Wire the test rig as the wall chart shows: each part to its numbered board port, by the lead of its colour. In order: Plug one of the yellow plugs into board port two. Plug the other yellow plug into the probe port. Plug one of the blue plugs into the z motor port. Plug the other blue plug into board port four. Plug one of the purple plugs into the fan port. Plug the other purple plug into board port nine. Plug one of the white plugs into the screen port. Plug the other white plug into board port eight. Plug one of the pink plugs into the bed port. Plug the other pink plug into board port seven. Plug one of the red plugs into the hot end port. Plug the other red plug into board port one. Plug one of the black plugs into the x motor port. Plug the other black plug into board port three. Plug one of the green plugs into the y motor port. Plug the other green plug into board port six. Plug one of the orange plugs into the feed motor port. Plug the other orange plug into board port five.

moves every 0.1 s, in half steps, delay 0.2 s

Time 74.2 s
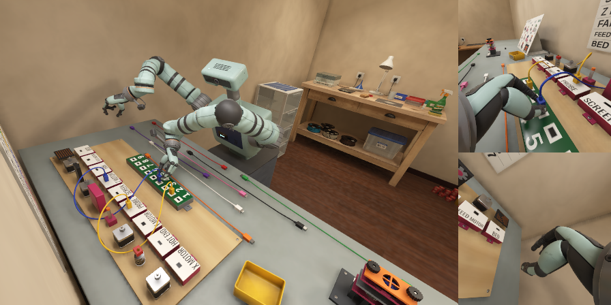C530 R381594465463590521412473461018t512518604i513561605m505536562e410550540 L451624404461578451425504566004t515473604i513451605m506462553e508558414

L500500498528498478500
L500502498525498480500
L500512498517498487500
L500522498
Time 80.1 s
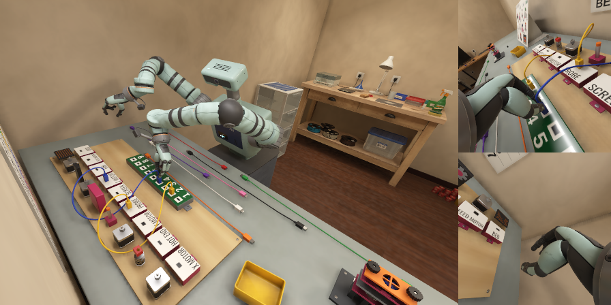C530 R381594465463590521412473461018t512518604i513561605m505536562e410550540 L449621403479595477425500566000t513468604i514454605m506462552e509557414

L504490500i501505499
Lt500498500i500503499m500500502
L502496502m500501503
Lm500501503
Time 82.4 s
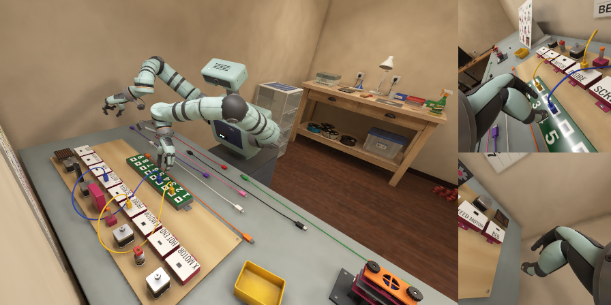C530 R381594465463590521412473461018t512518604i513561605m505536562e410550540 L454613407481595477426501567018t513482604i513439606m506464562e514550415

L541478459502536466500
L541480453502540464500
L541478453502542464500
L541478455500540464500
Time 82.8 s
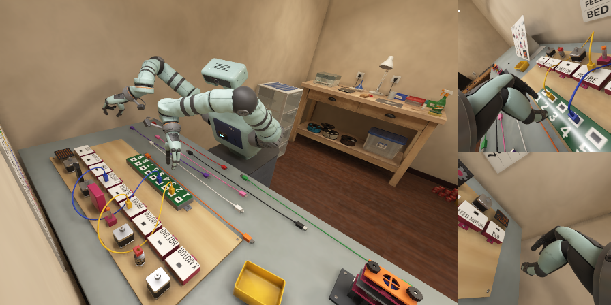C530 R381594465463590521412473461018t512518604i513561605m505536562e410550540 L464608400499598482449515585018t513482604i513439606m506464562e522544415

L541480455500540464500
L539480455502540464500e538500476
L539482455502540464500e540504471
L541484455502540466500e542506471
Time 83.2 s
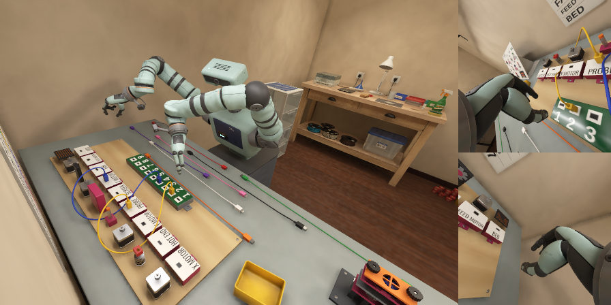C530 R381594465463590521412473461018t512518604i513561605m505536562e410550540 L472604391517597481479522595018t513482604i513439606m506464562e531540412

L541480457500542466500e546502475
L541482457500542464500e546506475
L541480457500540464500e548508475
L541482457502540464500
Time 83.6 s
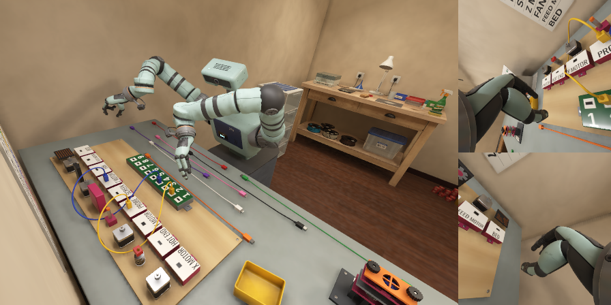C530 R381594465463590521412473461018t512518604i513561605m505536562e410550540 L482600381536590474516521596018t513482604i513439606m506464562e542540407

L541482457502540464500
L543482457500540464500
L539484462500536470500
L528486472501528478500
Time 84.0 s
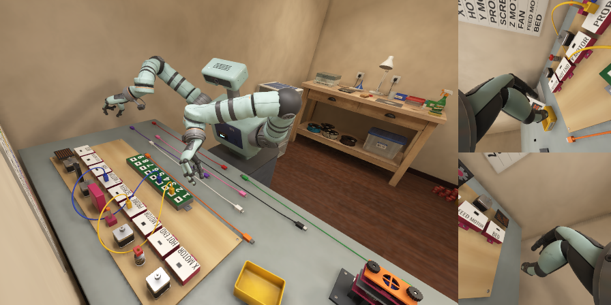C530 R381594465463590521412473461018t512518604i513561605m505536562e410550540 L491596371550578463550510586018t513482604i513439606m506464562e555541404

L517490483501516486500e519514487
L508496495501506492500
L502498500
hold
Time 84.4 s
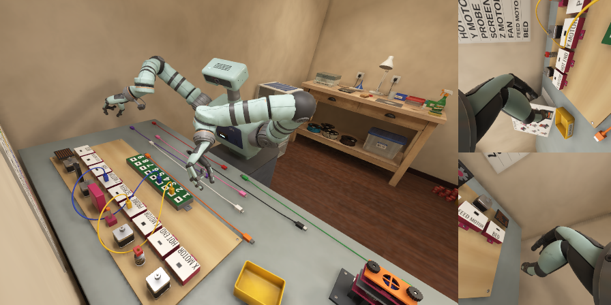C530 R381594465463590521412473461018t512518604i513561605m505536562e410550540 L496594365553571454565500576018t513482604i513439606m506464562e561543403

hold
hold
hold
hold
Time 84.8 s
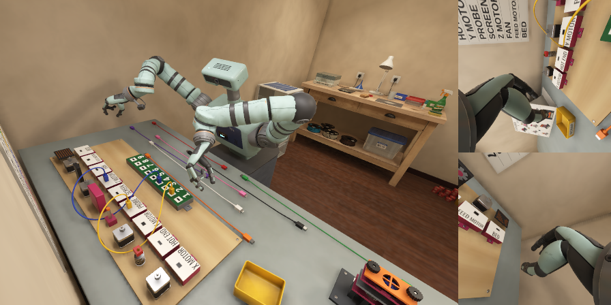C530 R381594465463590521412473461018t512518604i513561605m505536562e410550540 L496594365554571454565499576018t513482604i513439606m506464562e561542403

hold
B497499500
B489495500
B478488500
L503490512 B467483500
B458478500
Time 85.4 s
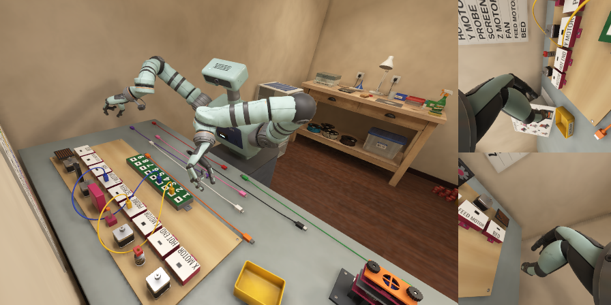C530 R382594467463590521412473461018t512518604i513561605m505536562e411550546 L497595367554571455565499576018t513482604i513439606m506464562e562542408

B451475499
B447473499
B446472500
B447472500
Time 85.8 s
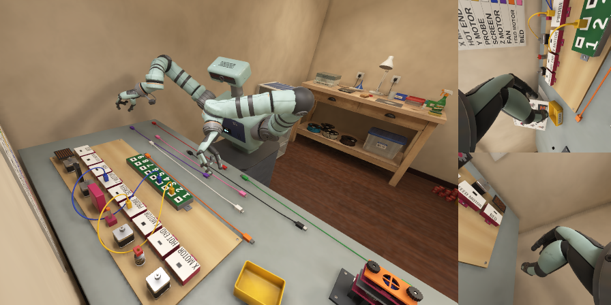C530 R387594490463590521412473461018t512518604i513561605m505536562e417550568 L502594390554571454565500576018t513482604i513439606m506464562e567542431

B450474500
B456477499
B464482499
B474487500
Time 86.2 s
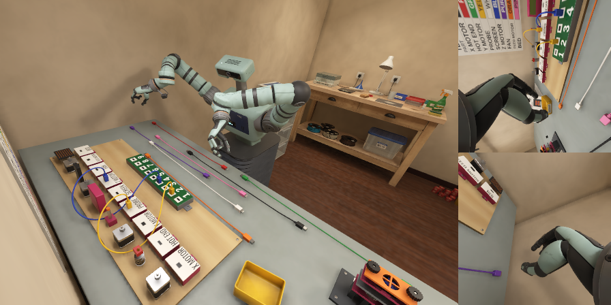C530 R393594516463590521412473461018t512518604i513561605m505536562e422550592 L508594416554571454565500576018t513482604i513439606m506464562e573542455

B486493500
hold
hold
hold
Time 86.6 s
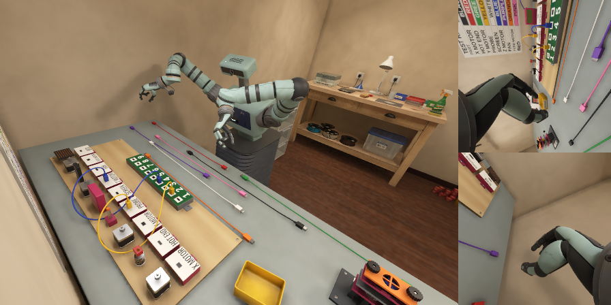C530 R396594526463590521412473461018t512518604i513561605m505536562e424550600 L510594426554571454565500576018t513482604i513439606m506464562e574543463

hold
hold
hold
hold
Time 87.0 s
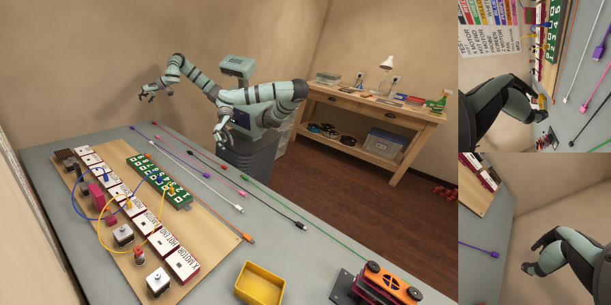C530 R396594525463590521412473461018t512518604i513561605m505536562e425550601 L510594425554571454565499576018t513482604i513439606m506464562e575542463

hold
hold
hold
R492516499510492501500t501494500i500506500 L489518507t500504500i500496500
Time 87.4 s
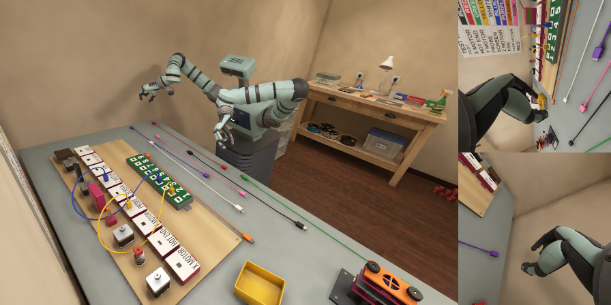C530 R395594525463590521412473461018t512518604i513561605m505536562e424550600 L510595425554571454565499576018t513482604i513439606m506464562e575542463

R478538497520484503500t501490500i500510500 L473544512498498502500t500510500i500490500
R460562491530474506500t500491500 L453570515498496502500
R451578489538466507500 L441588518498494502500
R449584489542464505500 L438596522498496504500
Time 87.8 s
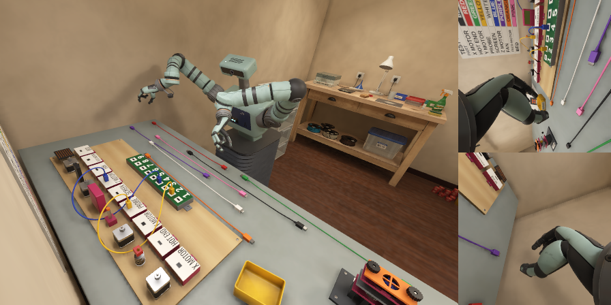C530 R392600525459587527416476451028t513512604i513568605m505536562e423553598 L506601427554571454564501576027t513487605i513433606m506464562e565545461

R453584491542464507500 L444592522498498504500
R458580493532472506500 L459578517498498502500
R464572496522480503500 L473560512
R476552496 L485534507500500502500
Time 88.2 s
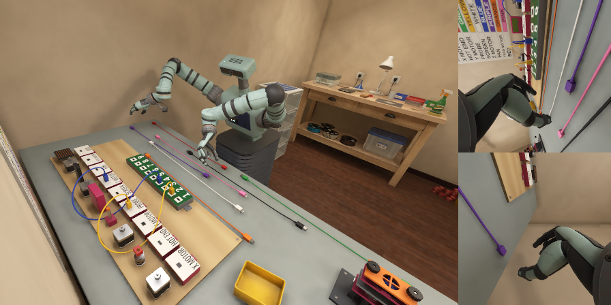C530 R380619522446574540433492426032t513508604i513570605m505536562e419559591 L493623431555570455562503579032t513491604i513430606m506464562e546554460

R488530497502496500500 L496512504
R496510500
hold
hold
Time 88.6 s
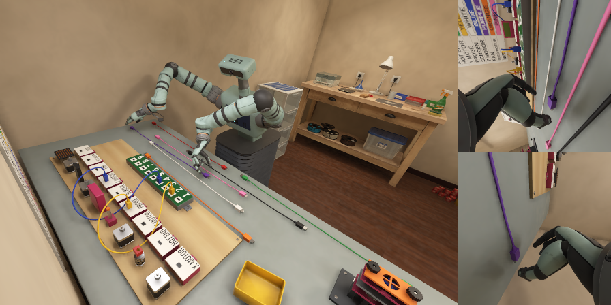C530 R375630521443571542438497421033t512508604i513570605m505536562e417563588 L489630432555570455561503579032t513492604i513430606m506464562e542557460

hold
hold
R504508502t500507500i500494500 L504508498500502500500t500494500i500504500
R504520502500500502500t500512500i500488500 L506520496500502502500t500488500i500510500
R504524502t500512500i500488500 L506524496500502502500t500488500i500511500
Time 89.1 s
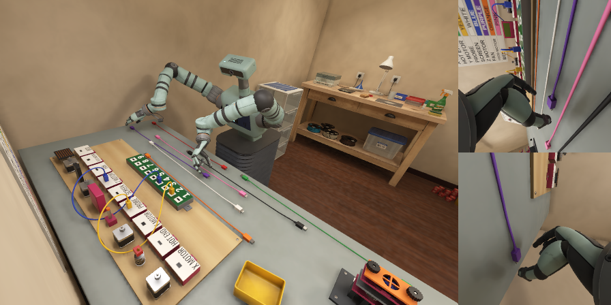C530 R375630521443571541439496421032t512508604i513570605m505536562e417563588 L489630432554571454562503579032t513491604i513430606m506464562e542557460

R504522502t500511500i500489500 L504520498t500489500i500512500
R504514502t500509500i500489500 L502514500500502500500t500490500i501513500
R504504502t500509500i500493500 L502506500t500491500i500507500
R502500502t500503500i500495500 L504502500t500497500i501506500
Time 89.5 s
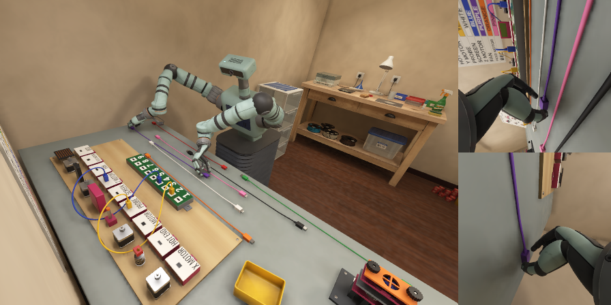C530 R375636522442571541439496421012t513522604i513556605m505536562e416565587 L490635431553571454563504578013t513478605i513443606m506464562e541560459

Rt500499500i500499500 Li500504499e500510494
Rt501504498i501494498m500500499 Lt500495498i501509497m500500499
Rt501510497i502489496m500500497 L502498500t501489496i502514495m500500497
R504494500t502514496i503486495 L502494500t502485495i503516494
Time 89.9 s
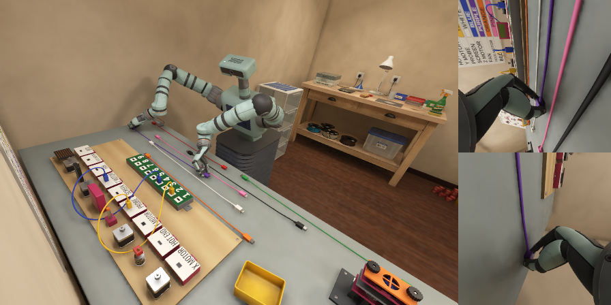C530 R375636522442571541439496421006t512525604i513551605m505536562e416566586 L490636431553571453563504578005t512474605i513449606m506464562e542561458

R504488500m500500497 L500488502t502485495i503515495m500500497
R506472498m500500497 L498472506m500500497
R510456495i501487495 L497458508500500502500t502485495
R517448491492506499500m500500497 L499450508499496508500m500500497
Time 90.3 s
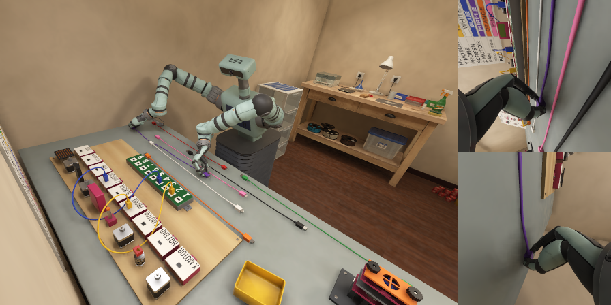C530 R375635522443571541439496421004t513527604i515550605m505536559e416565587 L490635431553571454563504578004t512474604i514450606m506463559e542559459

R523450486482512499500t502514495 L501450508499488516500
R529456480472520498500 L506458506498480528500
R536464474462528495500m500500498 L512466505497474540500i501515494m500500498
R540468473456532495500 L516470505499470544500
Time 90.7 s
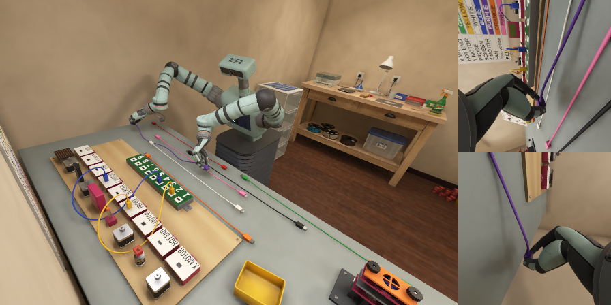C530 R379625519446575538434489426004t513527604i513550605m505536556e418561588 L489625433549575456557510581004t512473604i515450606m506463556e546554460

R540468473456532497500 L516470507499470544500
R540470475456532497500t502513496m500501498 L513470509497470544500t503485495m500499498
R540470475454532497500 L516470507497468544500e525504488
R540470475454532497500 L516470507499468544500
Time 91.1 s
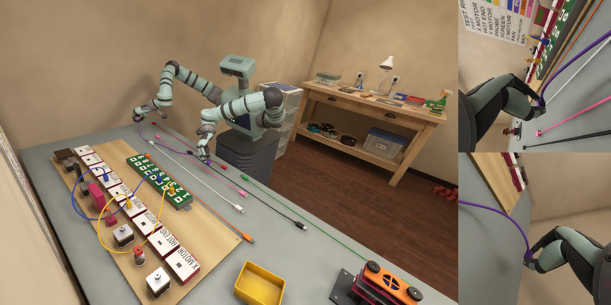C530 R388619512456587523418472451004t513527604i513550605m505537554e419559584 L491619435530588464532527591004t512473604i514450606m506463554e552552459

R542470475456530495500 L516472507499470542500
R542472475456530495500e512488473 L515472509497470542500
R540472475456532495500e518482465 L515472509497470544500
R540470477456532495500e516486467 L515472509497470544500e516492503
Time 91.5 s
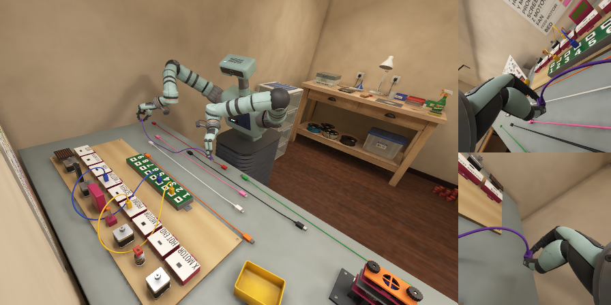C530 R397613506463593501408464484004t513527604i513550605m505537553e422557579 L493613436507594466499534594005t513473604i514450606m506462553e559552457

R542470477456532497500e518486467 L513472509497470544500e512490505
R542472477456532497500e518488465 L513472511497468544500
R542474475454532495500e516492465 L515472511499468544500
R542476475454532495500e520490463 L513474511499470542500
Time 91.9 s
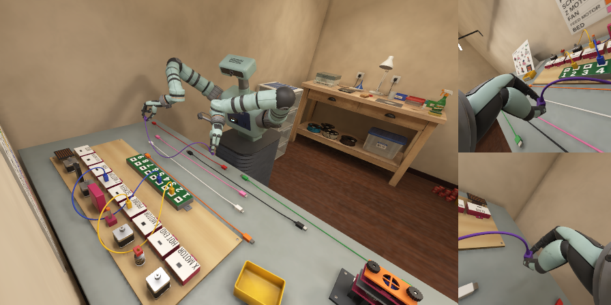C530 R406608500464591478407468519004t513527604i513550605m505537553e426553573 L495608438483591463466530589005t513473604i514450606m506462553e563550457

R542472475456532497500e522490463 L513474509497470544500e510494503
R542472475456532495500 L513476509497470544500
R540476477456530495500 L511474511497472542500
R531480480466524498500e516498471 L509478511498476534500
